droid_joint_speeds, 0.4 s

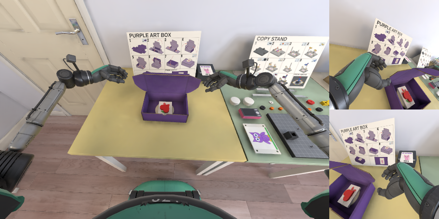R joints 30 51 -21 97 83 -48 26, 572 -211 907, 3 73 -68, 100 -1 2, 36, tips 15 21 124, 21 73 126, 4 72 126, -13 72 122, -28 74 109. L joints 37 41 -18 78 107 -54 6, 605 207 935, -4 -91 -41, -100 7 -6, 36, tips 15 -21 124, 21 -72 125, 4 -72 125, -12 -73 122, -27 -75 109. Torso joints 239. Base. Head 0 45. Camera 136 0 1283, 61 0 -79, 0 -100 0

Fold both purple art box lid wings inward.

[-0.17, -0.18, 0.30, -0.19, 0.60, 0.04, -0.37, 0.62, 0.000, 0.000, 0.000, 0.000, 0.000, 0.000, 0.000, 0.000, 0.000, 0.000, 0.000, 0.000, 0.000, 0.000, 0.000, 0.00, 0.00, 0.00, 0.00, 0.00, 0.00, 0.00, 0.62, 0.000, 0.000, 0.000, 0.000, 0.000, 0.000, 0.000, 0.000, 0.000, 0.000, 0.000, 0.000, 0.000, 0.000, 0.000, 0.000, 0.000, 0.000, 0.000, 0.00, 0.00]
